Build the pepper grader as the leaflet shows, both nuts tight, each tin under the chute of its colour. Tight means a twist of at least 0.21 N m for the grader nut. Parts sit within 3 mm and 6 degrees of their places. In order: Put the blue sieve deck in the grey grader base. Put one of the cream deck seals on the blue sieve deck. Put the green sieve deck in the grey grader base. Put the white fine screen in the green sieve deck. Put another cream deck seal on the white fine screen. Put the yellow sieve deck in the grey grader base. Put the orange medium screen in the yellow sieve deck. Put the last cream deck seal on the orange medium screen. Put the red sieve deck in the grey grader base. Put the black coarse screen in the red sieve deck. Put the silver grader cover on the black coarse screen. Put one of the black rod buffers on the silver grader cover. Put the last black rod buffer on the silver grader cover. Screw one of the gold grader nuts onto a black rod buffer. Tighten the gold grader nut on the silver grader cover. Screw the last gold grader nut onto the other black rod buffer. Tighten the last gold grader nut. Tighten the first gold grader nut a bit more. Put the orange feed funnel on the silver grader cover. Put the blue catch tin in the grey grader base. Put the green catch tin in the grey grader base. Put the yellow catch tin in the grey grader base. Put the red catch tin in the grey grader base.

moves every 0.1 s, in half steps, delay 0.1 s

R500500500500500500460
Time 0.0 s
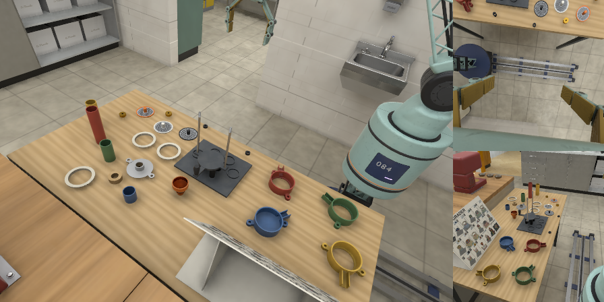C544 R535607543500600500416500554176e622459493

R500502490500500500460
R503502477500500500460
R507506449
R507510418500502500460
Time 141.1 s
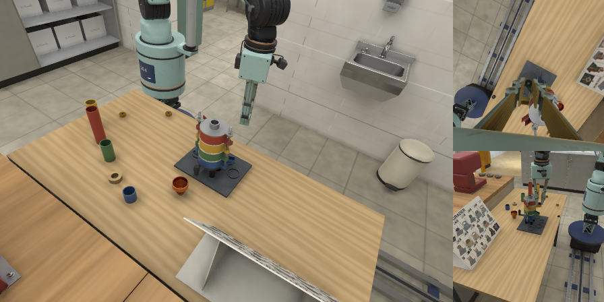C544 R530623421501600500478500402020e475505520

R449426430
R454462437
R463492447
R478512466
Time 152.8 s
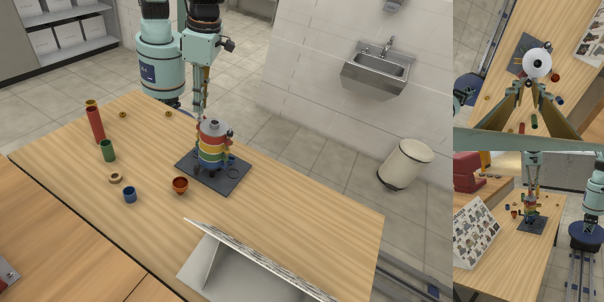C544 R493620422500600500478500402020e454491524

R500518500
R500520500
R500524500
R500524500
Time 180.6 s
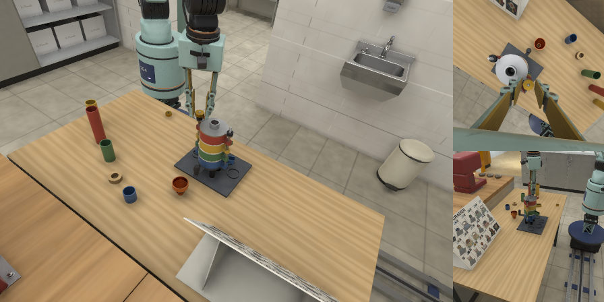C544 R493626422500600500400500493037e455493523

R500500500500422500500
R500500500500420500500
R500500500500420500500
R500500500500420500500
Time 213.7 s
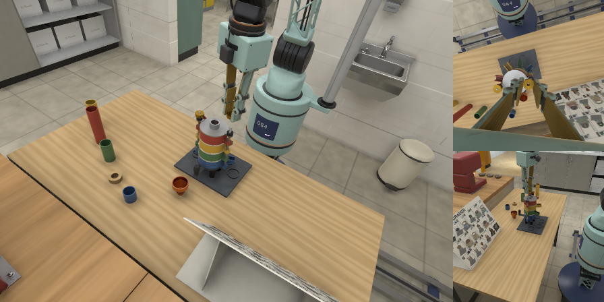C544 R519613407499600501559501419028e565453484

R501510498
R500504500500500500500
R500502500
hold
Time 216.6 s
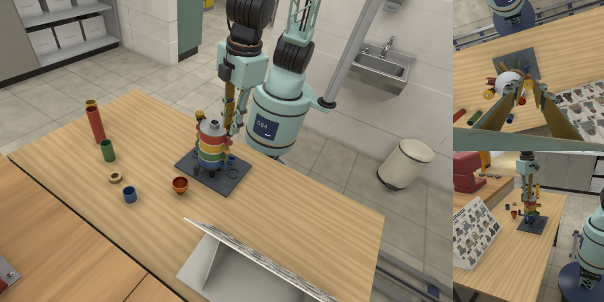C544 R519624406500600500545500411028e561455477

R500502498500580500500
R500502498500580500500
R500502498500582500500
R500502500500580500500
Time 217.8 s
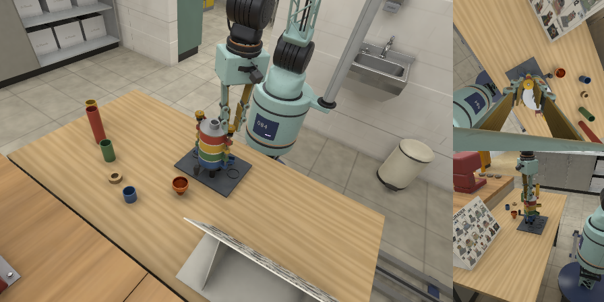C544 R519624406500600500402500479028e561455477

R500502500500578500500
R500502500500580500500
R500502500500580500500
R500502500500580500500
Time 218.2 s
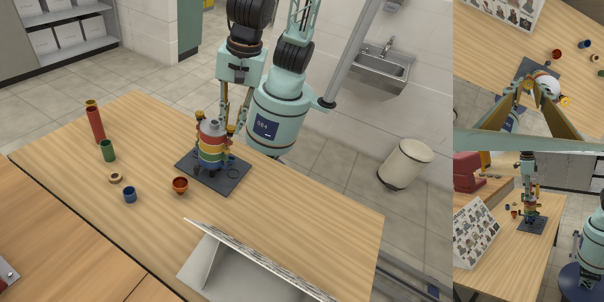C544 R519624406500600500407500538028e561455477

R500502500500580500500
R500502500500578500500
R500502500500580498500
R502502500500580498500
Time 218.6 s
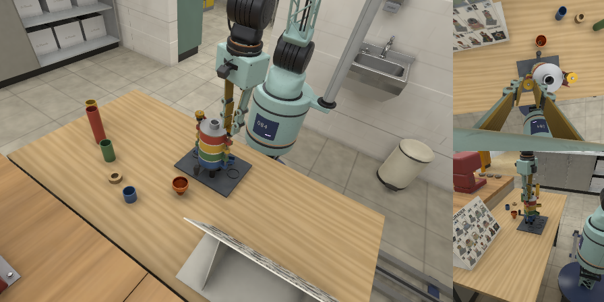C544 R519624406500600500445500584028e561455477

R502502500500580500500
R502502500500578500500
R500502500500578498500
R500502500500580498500
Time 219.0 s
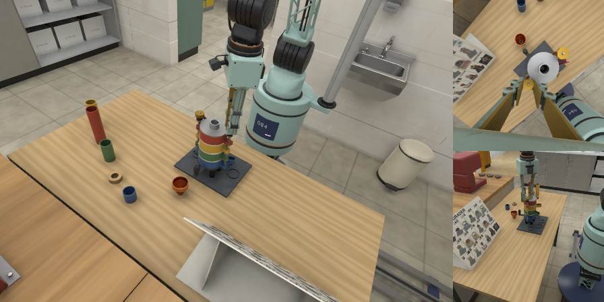C544 R519624406499600500502500600028e561455477

R500502500500580498500
R501502498500580498500
R501502498500580500500
R501502498500578500500
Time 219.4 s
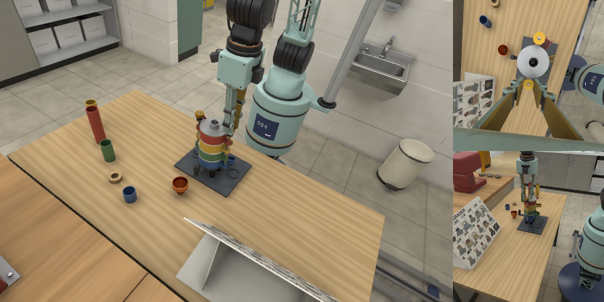C544 R519624406500600500559500581028e561455477

R500502498500578498500
R500502498498580499500
R500502498498580500500
R501502498500580500500
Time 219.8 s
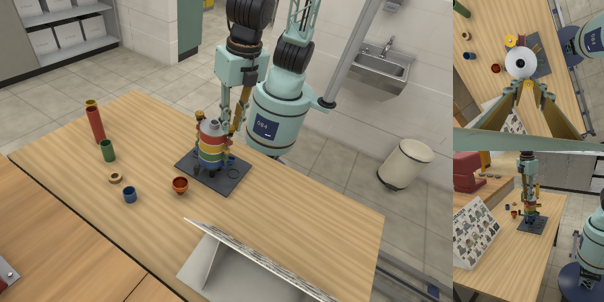C544 R519625406500600500594500533028e561455477

R500502498500578500500
R500502498500556500500
R500502498500524500500
hold
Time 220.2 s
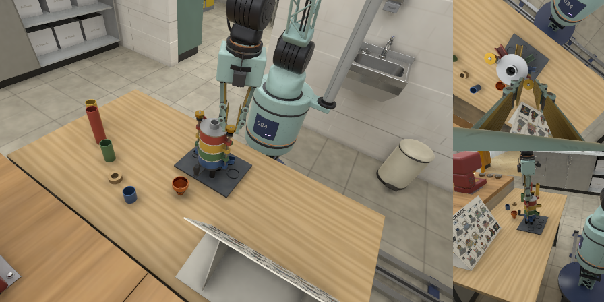C544 R519625406500600500599500486028e561455477

hold
R500500500500500500500
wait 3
R500502500500498500515
R500502500500492500509
R500504498500464500500
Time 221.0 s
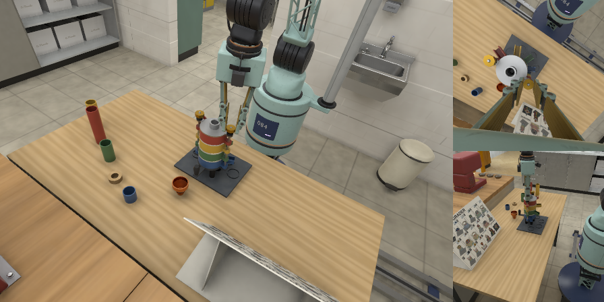C544 R519625406500600500599500487030e561455477

R500502498498434500500
R500500500498420500500
R500498502500418500500
R500500500500420500500
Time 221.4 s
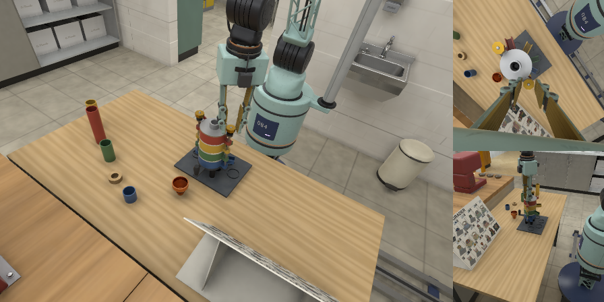C544 R519625406500600499594500534038e561455477

R500500500500422500500
R500500500500422500500
R500500498500420500500
R500500500500420500500
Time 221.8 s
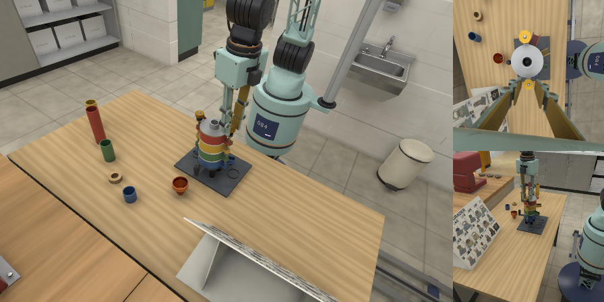C544 R519625406500600500558500581038e561455477

R500500500500420500500
R500500500500420500500
R500500500500422500500
R500500500500422500500
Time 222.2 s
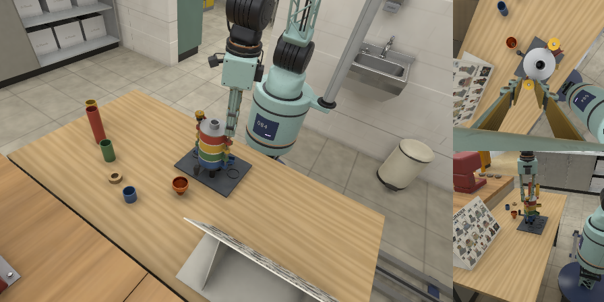C544 R519625406500600500501500600038e561455477

R498500500500420500500
R500500500500420500500
R500500500500422500500
R500500500500422500500
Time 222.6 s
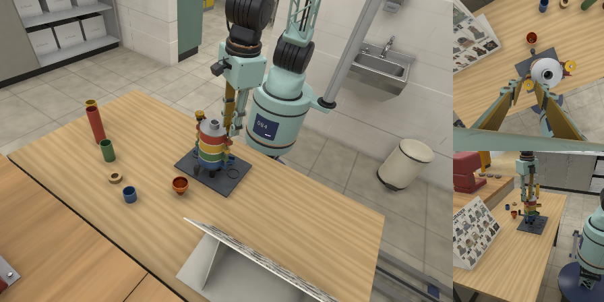C544 R519625406500600500444500583038e561456477

R500500500500420500500
R500500500500420500500
R500500500498420500500
R500500500498422500500
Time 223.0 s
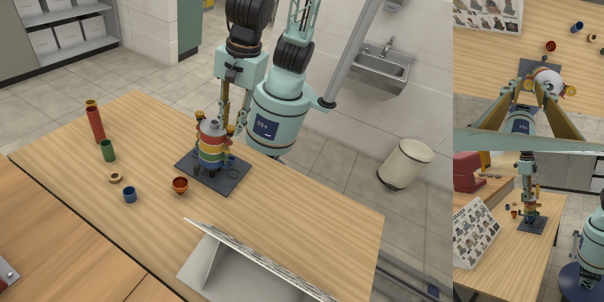C544 R519625406500600500407500536038e561455477

R500500500500422500500
R500500500500420502500
R500500500500420500500
R500500502500422500500
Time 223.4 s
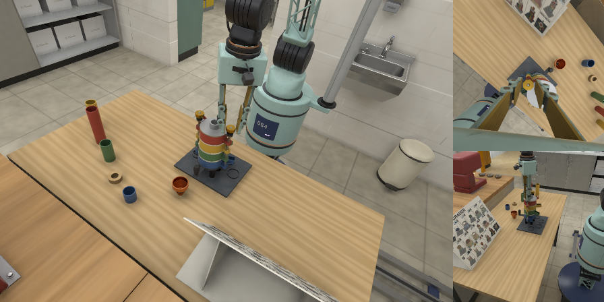C544 R519625406500600500403500477038e561455477

R498502499500422500500
R500500500500420500500
R500498500500420500500
R500500500500420500500
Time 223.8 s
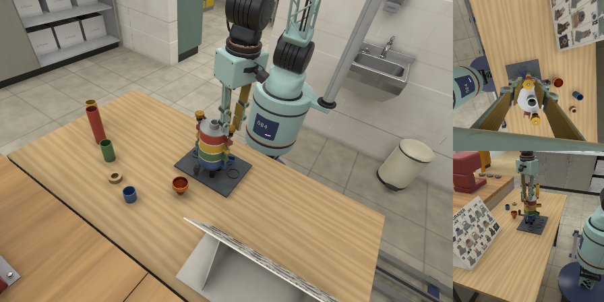C544 R519625406500600500433500426038e561456477

R500500500498422500500
R500500500498422500500
R500500500500420500500
R500500500500420500500
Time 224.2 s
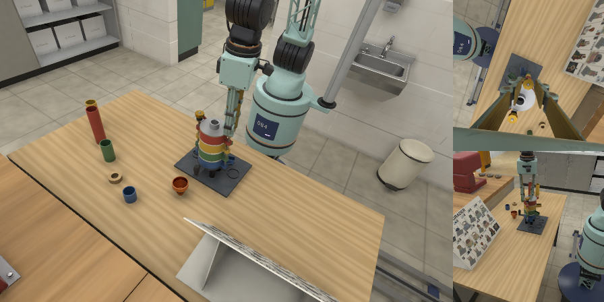C544 R519625406500600499486499401038e561455477

R500500500500420500500
R500500502500422500500
R500500500500422500500
R500500500500444500500
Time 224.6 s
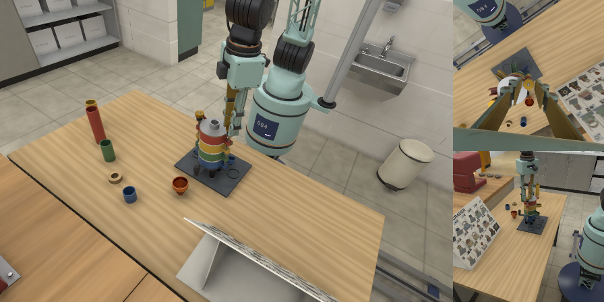C544 R519625406500600500545500411038e561456477

hold
R500500498500496500500
hold
R500500500
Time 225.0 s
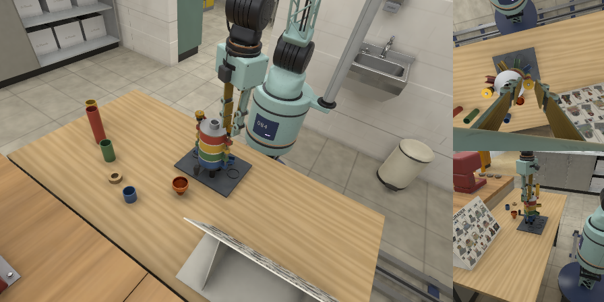C544 R519625406500600500561500420038e561456477

R500500500500502500480
hold
R500500500
hold
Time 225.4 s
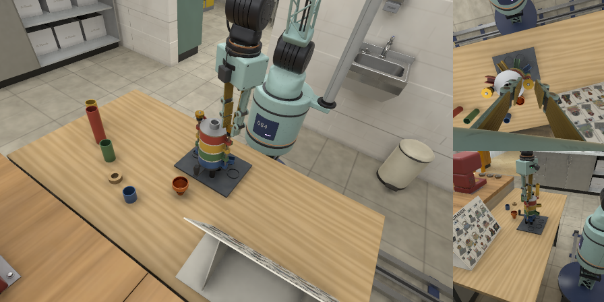C544 R519625406500600500560500420030e561456477

hold
hold
hold
R500500500500524500500
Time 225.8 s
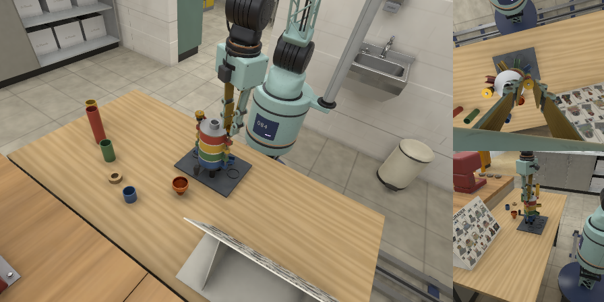C544 R519625406500600500560500420028e561456477

R500500500500556500500
R500500500500576500500
R502500500500580500500
R502500500500578500500
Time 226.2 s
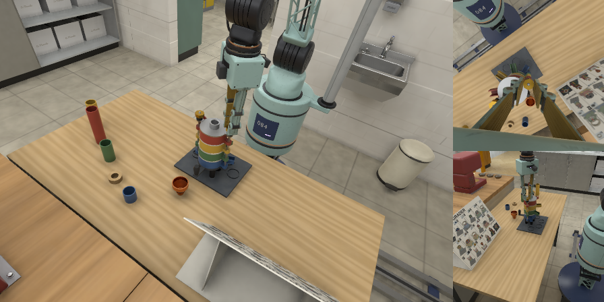C544 R519625406500600500514500401028e561455477

R502500500500578500500
R500500500500580500500
R500500500500580500500
R501500498500580500500
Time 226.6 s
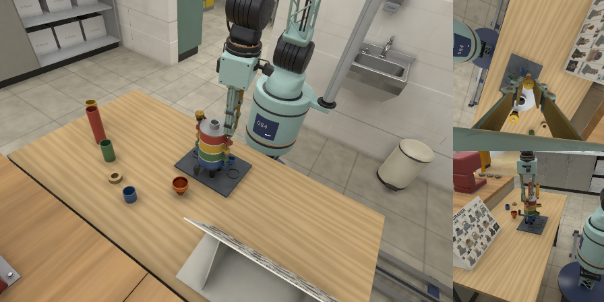C544 R519625406500600500455500411028e561455477

R501500498500580500500
R501500498500580500500
R500500498500578500500
R500500498500578500500
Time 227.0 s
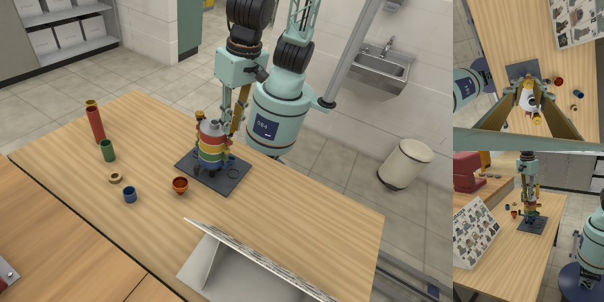C544 R519625406500600500412500452028e561455477

R500500498500580500500
R500500498500580500500
R500500498500580500500
R500500498500580500500
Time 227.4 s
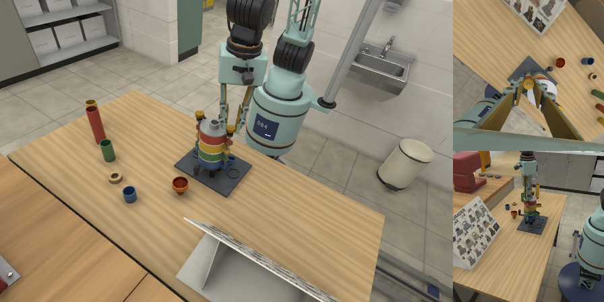C544 R519625406500600500401500510028e561455477

R500500498500578498500
R500502498500580498500
R500502498500580500500
R500502498500578500500
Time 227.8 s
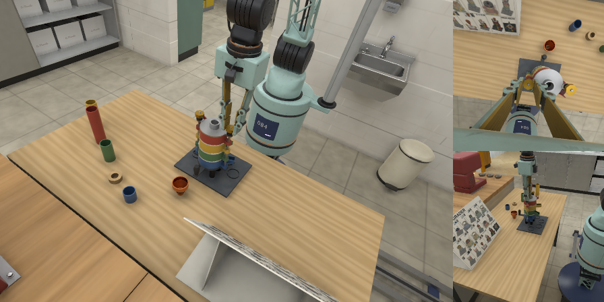C544 R520625406500600500424500565028e561455477

R498502499500578498500
R498502499500580498500
R498502499500580500500
R498502499500580500500
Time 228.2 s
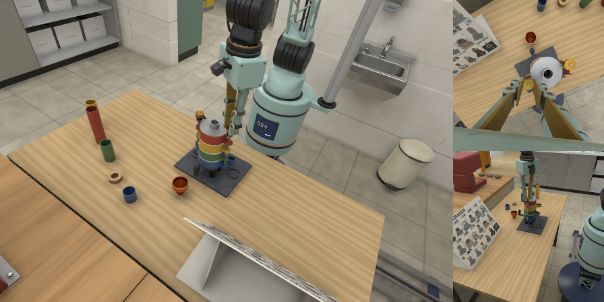C544 R520625406500600500474500597028e561456477

R498502499500580500500
R498502499500580500500
R498502499500580500500
R498502499500580500500
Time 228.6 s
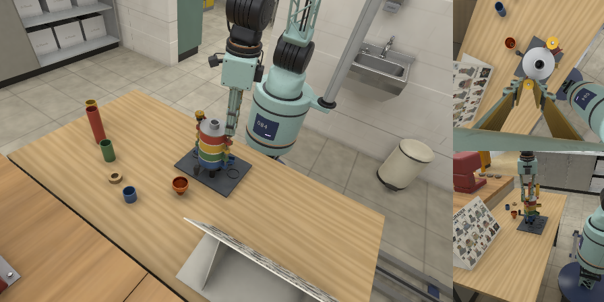C544 R520625406500600500534500594028e561456477

R498502500500578500500
R498502500500578500500
R498502500500580500500
R498502500500580500500
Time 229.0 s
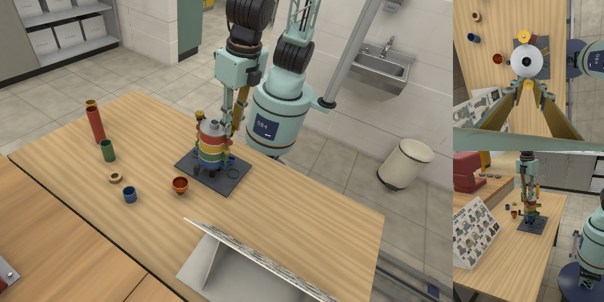C544 R520625406500600500581500558028e561455477

R498502500500580500500
R498502500500580500500
R500502500500578500500
R500502500500566500500
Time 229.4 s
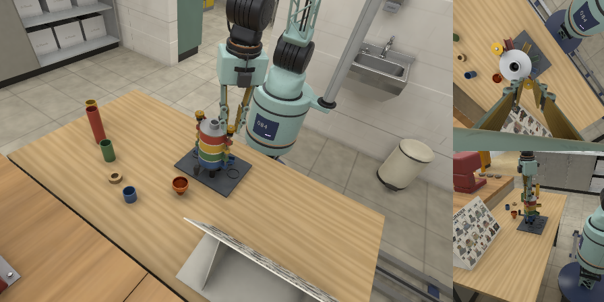C544 R519625406500600499600500502028e561455477

R500502500500536500500
hold
hold
R500502500500500500514
R500502500500492500509
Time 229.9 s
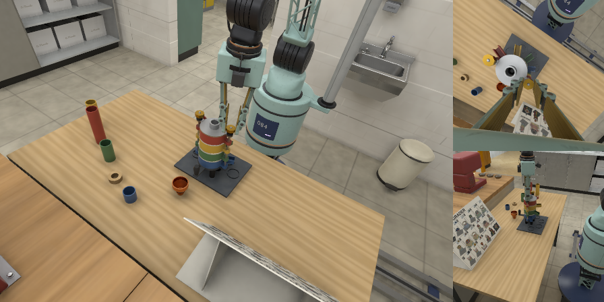C544 R519625406500600499599500486028e561455477

R500502500500464500500
R500500500500434500500
R500498500500420500500
R500500500500418500500
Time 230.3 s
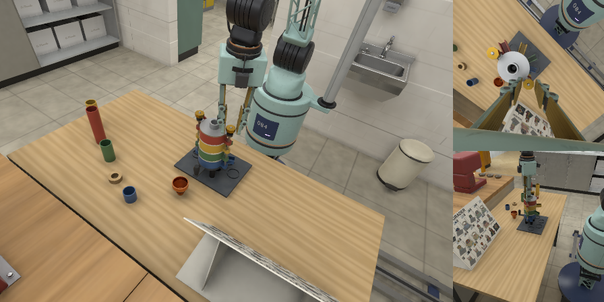C544 R519625406500600499598500519038e561455477

R500500500500420500500
R500500500500422500500
R500500500500420500500
R498500500500420500500
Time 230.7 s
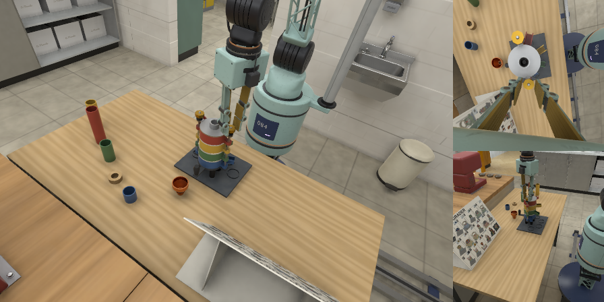C544 R520625406500600500570500572038e561456477

R498500500500420500500
R500500500500420500500
R500500500500422500500
R500500500500422500500
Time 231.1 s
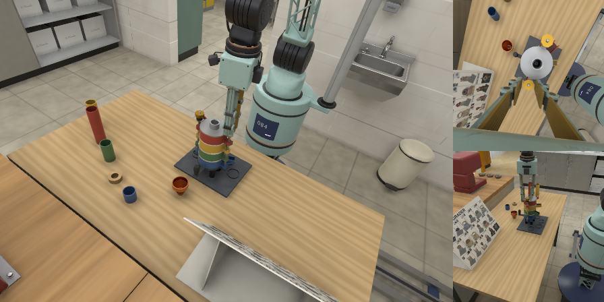C544 R519625406500600500516500599038e561456477

R500500500500420500500
R500500500500420500500
R500500500500422500500
R500500500500422500500
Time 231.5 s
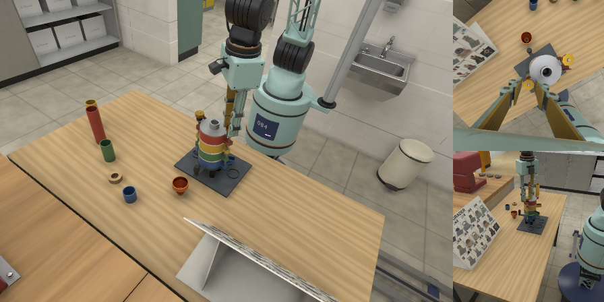C544 R519625406501600500457500590038e561456477

R500500500498420500500
R500500500498420500500
R500500500500420500500
R500500500500422502500
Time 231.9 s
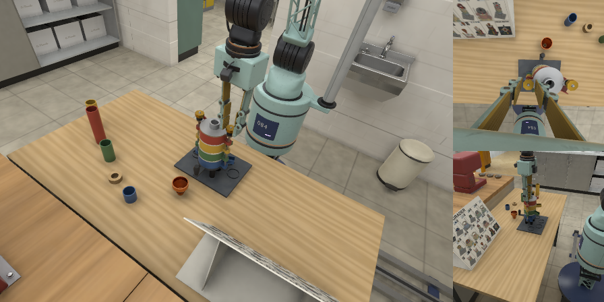C544 R519625406501600499413501550038e561456477

R500500500500422502500
R500500500500420500500
R500502498500420500500
R500500500500422500500
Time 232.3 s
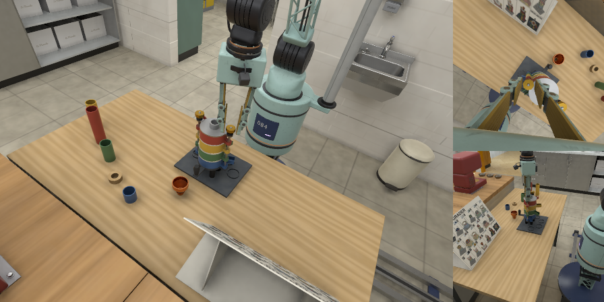C544 R519625406500600500400500492038e561456476

R500498502500422500500
R500500500500420500500
R500500500500420500500
R500500500500420500500
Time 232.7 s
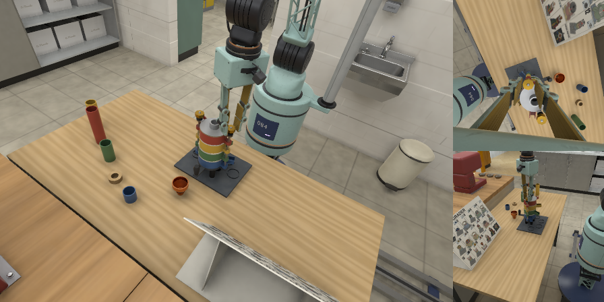C544 R519625406500600500422500437038e561456477

R500500500500420500500
R500500500500420500500
R500500500500422500500
R500500500500422500500
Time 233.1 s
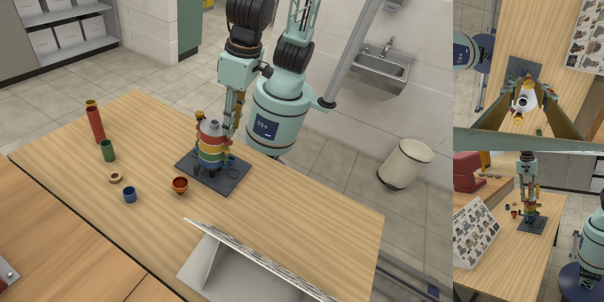C544 R519625406500600500472500404038e561456476

R500500500498420500500
R500500500498420500500
R500500500500422500500
R500500500500422500500
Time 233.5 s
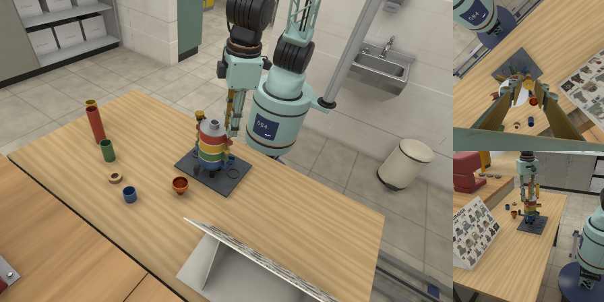C544 R519625406500600499532499405038e561456477

R500500500500444500500
R500500502500478500500
R500500500
hold
